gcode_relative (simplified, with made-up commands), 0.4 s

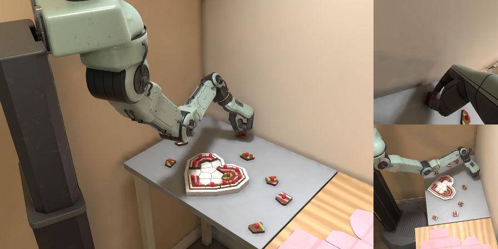R 663 374 835, 0 0 -100, 87 -50 0, 0, tips 20 42 148, 22 69 150, 8 52 85, -13 48 75. Camera -115 -803 1719, 35 78 -52, 90 -43 -4

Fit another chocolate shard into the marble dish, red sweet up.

G91 G1 X-19.1 Y-18.0 Z31.5 A0.1 B-0.1 C-0.5 S0.4
M100 (middle) 0.0 0.0 -3.7
M100 (ring) 0.0 0.5 -2.8
